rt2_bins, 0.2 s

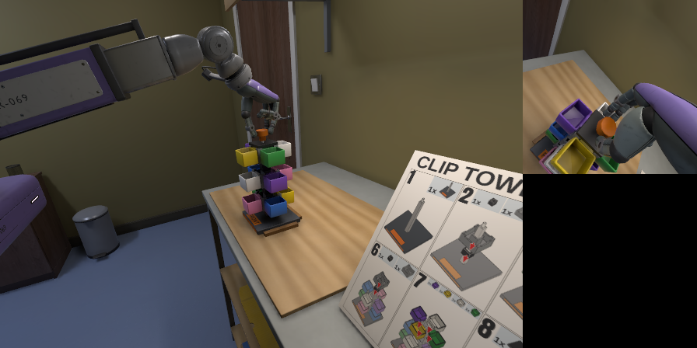R 700 18 273, -1 -1 -100, 97 24 -1, 33, tips 15 23 122, 24 71 123, 7 71 123, -8 30 73, -18 31 65. Base. Camera 451 -603 395, 33 88 -34, 92 -39 -10

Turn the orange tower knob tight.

0 128 128 128 128 127 212 180 128 131 128 128 125 128 128 125 128 128 129 130 128 129 132 128 128 128
